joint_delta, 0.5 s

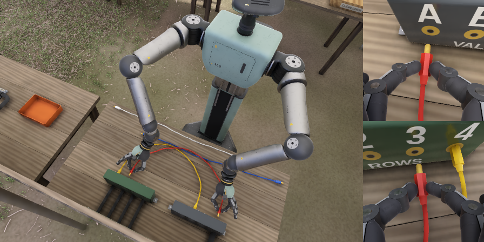R joints 91 23 -142 90 -27 -41 -121, 665 -226 906, 67 -13 -73, -1 -99 17, 8, tips 0 -16 144, 23 78 145, 0 10 146, -23 80 145. L joints 89 29 -140 98 -35 -52 -108, 614 271 904, 67 24 -70, 19 -97 -15, 8, tips 0 16 144, 23 -78 145, 0 -10 146, -23 -78 145. Torso joints 880. Base. Camera 941 143 2148, -46 -20 -86, -49 87 6

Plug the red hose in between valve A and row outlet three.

R497509495496536510454492t500510496i500498501m500484493r500498500 L501511491498547507446492t500490496i500503501m500516493r500503501 B500500500
